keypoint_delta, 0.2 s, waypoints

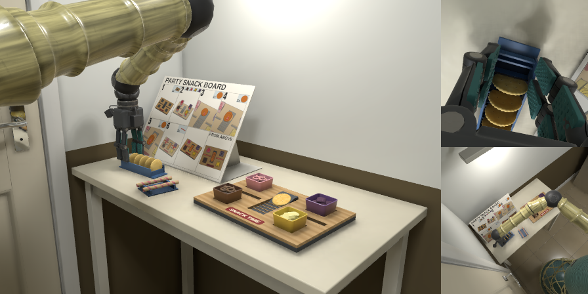R -287 371 1236, -1 100 0, 65 0 76, 45. Base. Camera 417, 0 27 96, 100 0 0

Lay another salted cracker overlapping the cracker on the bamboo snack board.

R500501500503500504498500497 B500500500
